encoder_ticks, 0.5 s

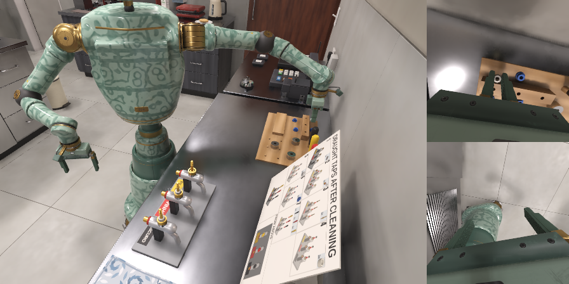R joints 18 47 -45 116 77 -109 84, 327 -250 823, 0 0 -100, 0 -100 0, 110. L joints 113 98 -133 51 124 -77 39, 199 792 941, 3 7 -100, 91 -41 0, 15. Torso joints 390. Base. Camera 1133 197 1561, -78 10 -61, 11 99 2
2257,2579,1538,3370,2927,803,3008,110,3338,3162,530,2625,3464,1176,2491,15,390,0,0,2048

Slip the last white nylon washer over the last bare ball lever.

2257,2579,1539,3370,2927,804,3007,110,3315,3229,706,2754,3364,1050,2627,11,390,0,0,2048
